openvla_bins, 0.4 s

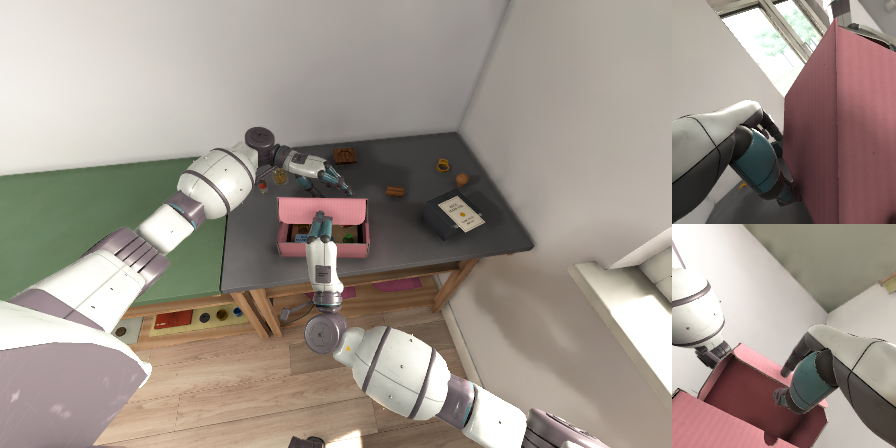R -36 0 713, 2 -68 73, 1 -73 -68, 11, tips 21 36 153, 23 81 155, 9 55 93. L -4 -85 838, 61 58 53, -72 12 69, 58, tips 22 -5 154, 21 -112 154, 9 -54 92. Base. Camera 711, 0 -61 -79

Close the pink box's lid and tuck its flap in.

128 144 136 86 127 129 20 128 128 128 128 128 127 128 128 128 128 133 127 135 131 154 119 127 128 128 128 128 128 128 128 128 128 128 128
